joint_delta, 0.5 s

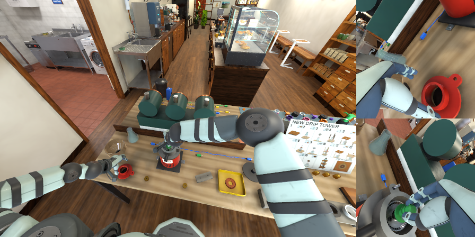R joints 113 -11 57 90 42 15 -15, 490 135 1002, 2 2 -100, 89 46 2, 11, tips 13 26 104, 20 47 106, 5 50 105, -8 36 46. L joints 77 94 62 121 14 25 -87, 365 387 879, -1 0 -100, -100 4 1, 80, tips 13 7 104, 20 -86 105, 6 -86 105, -9 -34 55. Torso joints 828. Base. Head 10 45. Camera 134 18 1563, 70 12 -71, 17 -98 0

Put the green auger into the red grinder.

R489496491497493509499489t502517494i498491497m500491496r500500500 L500500500500500500500499t500500499i500500500m500500500r500500500 B500500500
